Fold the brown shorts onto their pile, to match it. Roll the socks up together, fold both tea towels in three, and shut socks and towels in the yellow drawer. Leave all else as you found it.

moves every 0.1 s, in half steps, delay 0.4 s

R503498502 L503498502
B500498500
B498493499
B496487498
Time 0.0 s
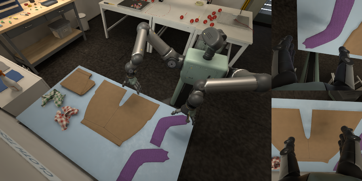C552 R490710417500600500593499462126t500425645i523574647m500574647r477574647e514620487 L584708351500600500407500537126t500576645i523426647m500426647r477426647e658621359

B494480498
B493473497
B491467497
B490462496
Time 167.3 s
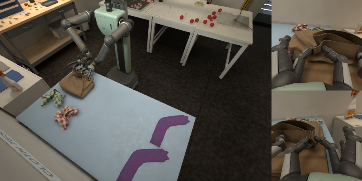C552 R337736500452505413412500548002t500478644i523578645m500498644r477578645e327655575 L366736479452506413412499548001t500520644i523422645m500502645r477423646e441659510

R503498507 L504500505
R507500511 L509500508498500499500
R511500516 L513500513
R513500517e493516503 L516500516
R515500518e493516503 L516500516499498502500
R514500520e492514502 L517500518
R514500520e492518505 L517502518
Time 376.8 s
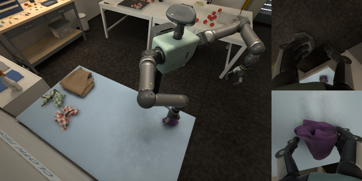C552 R570747364498600499577502564101t500440645i523559647m500558647r477558647e512637344 L706706436500600500528500404044t500531645i523470646m500470647r477470647e707623508

R494500499
R494500499
R495500497
R495498497
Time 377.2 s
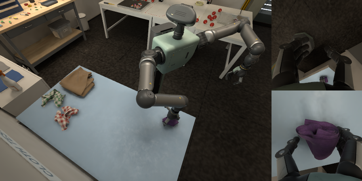C552 R570747363498600499577502564101t500440645i523559647m500558647r477558647e511636344 L706706436500600500528500404044t500531645i523470646m500470647r477470647e707623508

hold
R496498500
R494500499
R494500499
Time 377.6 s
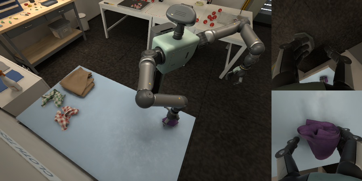C552 R569747362498600499577502564101t500440645i523559647m500558647r477558647e510637344 L706706436500600500528500404044t500531645i523470646m500470647r477470647e707623508

hold
R497498498
R495498497
hold
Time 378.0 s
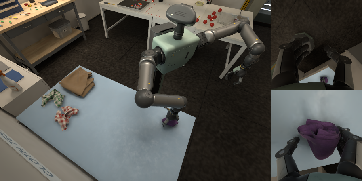C552 R568747362498600499577502564101t500440645i523559647m500558647r477558647e509637344 L706706436500600500528500404044t500531645i523470646m500470647r477470647e707623508

R496500500
R496498500
R496498500
hold
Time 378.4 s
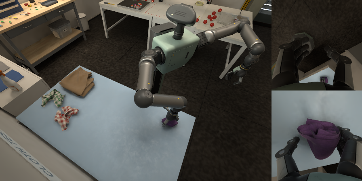C552 R568747361498600499577502564101t500440645i523559647m500558647r477558647e508636344 L706706436500600500528500404044t500531645i523470646m500470647r477470647e707623508

R497500501
hold
hold
hold
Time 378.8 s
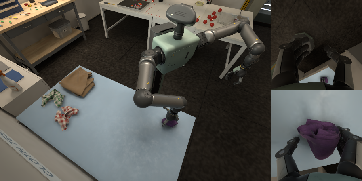C552 R567747361499600499577502564101t500440645i523559647m500558647r477558647e508636344 L706706436500600500528500404044t500531645i523470646m500470647r477470647e707623508

R501498503t500499501i500501500m500502500r500502500
R502498504t500495501i500505500m500505500r500505500
R504498505t500492500i500508500m500508500r500508500
R503498507t500492501i500510500m500510500r500510500
R503498507t500489500m500511500r500511500
R504498505t500492500i500508500
R504498505i500505500
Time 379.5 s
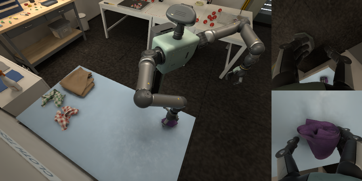C552 R568747361498600499577502564107t500437645i523561647m500561647r477561647e509636344 L706706436500600500528500404044t500531645i523470646m500470647r477470647e707623508

R503498507r500501500
R503498507
R502498504
R501498503
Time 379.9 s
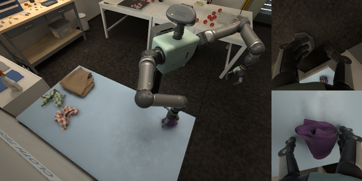C552 R569746362498600499577502564126t500426645i523573647m500574647r477574647e510637344 L706706436500600500528500404044t500531645i523470646m500470647r477470647e707623508

hold
hold
hold
R500484504
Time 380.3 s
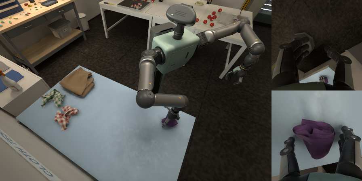C552 R570746363498600499577502564126t500425645i523574647m500574647r477574647e511636344 L706706436500600500528500404044t500531645i523470646m500470647r477470647e707623508

R501466505
R502450504498500499500e500466504
R501442503497500501500
R493438503
R485438502498500503500
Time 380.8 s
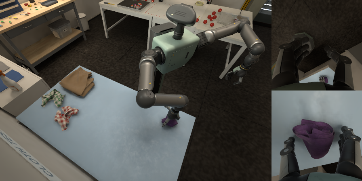C552 R570744364499600499577501564126t500424645i523574647m500574647r477574647e511635344 L706706436500600500528500404044t500531645i523470646m500470647r477470647e707623508

R476440502
R467444501498500503500
R458444500498500503500e463460519
R453448500498500503500e461446526
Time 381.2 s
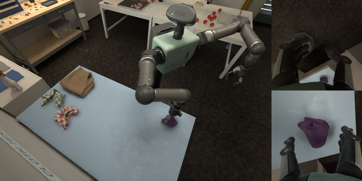C552 R569730364498600497577503564126t500424645i523574647m500574647r477574647e508626346 L706706436500600500528500404044t500531645i523470646m500470647r477470647e707622508

R460458501e462458524
R469474500499500502500
R482488499
hold
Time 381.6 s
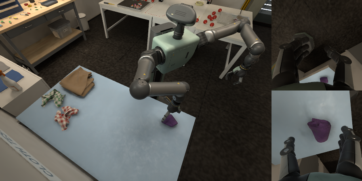C552 R562719364496600496576506564126t500424645i523574647m500574647r477574647e499617350 L706706436500600500528500404044t500531645i523470646m500470647r477470647e707622508

hold
hold
B500500499
B498497493
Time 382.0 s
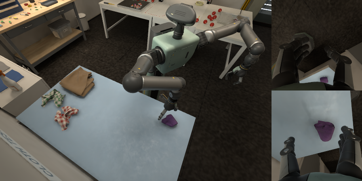C552 R557714364495600495576507564126t500424645i523574647m500574647r477574647e495615352 L706706436500600500528500404044t500531645i523470646m500470647r477470647e707622508

B493491482
B488484470
B483478458
B479473447
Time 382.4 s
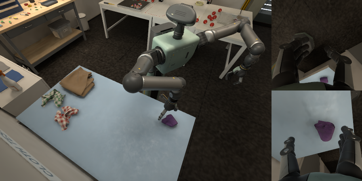C552 R556714364495600495577507564126t500424645i523574647m500574647r477574647e494615353 L705706435500600500527500404044t500531645i523470646m500470647r477470647e707622507

B475469438
B473466431
B471465428
B469463424
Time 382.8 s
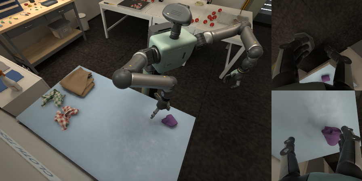C552 R532714368494600496584507554126t500424645i523574647m500574647r477574647e468615364 L688706420500600500515500401044t500531645i523470646m500470647r477470647e699622491

B469463424
B471465426
B472467430
B475470438
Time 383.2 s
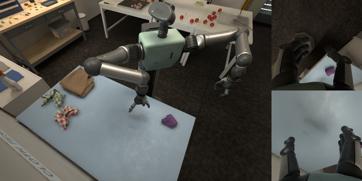C552 R490714381493600497594507534126t500424645i523574647m500574647r477574647e428615392 L655706399500600500493500400044t500531645i523470646m500470647r477470647e680623467

B479473446
B484478457
B488484469
B493491482
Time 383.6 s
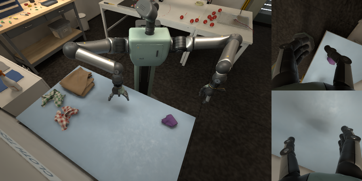C552 R454715404493600499599507514126t500424645i523574647m500574647r477574647e395615427 L618706387500600500473500404044t500531645i523470646m500470647r477470647e657622447

B498496491
B502495491
B505488481
B507480468
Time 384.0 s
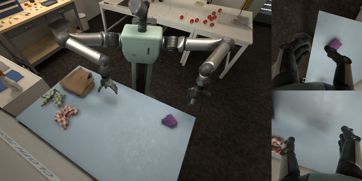C552 R438715416494600499600506505126t500424645i523574647m500574647r477574647e382615445 L600705384500600500463500407044t500531645i523470646m500470647r477470647e645622439

B509472455
B511465445
B513460437
B513457431
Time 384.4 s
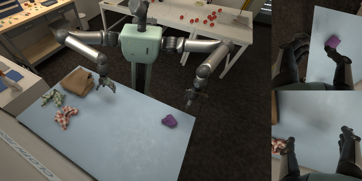C552 R430714420492600500600508499126t500424645i523574647m500574647r477574647e374615452 L590707377499600500458499409044t500531645i523470646m500470647r477470647e636622430

B514454425
B514453424
B514453424
B514454426
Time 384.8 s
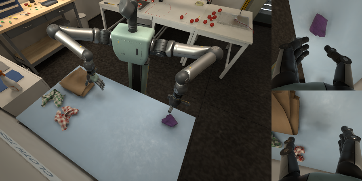C552 R402715432493600501598507483126t500424645i523574647m500574647r477574647e350615477 L553706365500600500444500417044t500531645i523470646m500470647r477470647e604622407

B513457431
B512461438
B510467447
B509473456
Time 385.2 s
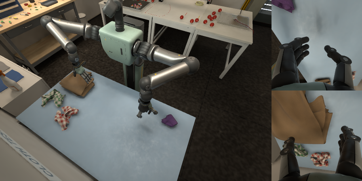C552 R365715460494600503591507458126t500424645i523574647m500574647r477574647e328615512 L494706357500600500425500434044t500531645i523470646m500470647r477470647e560622386

B506481469
B504489481
hold
hold
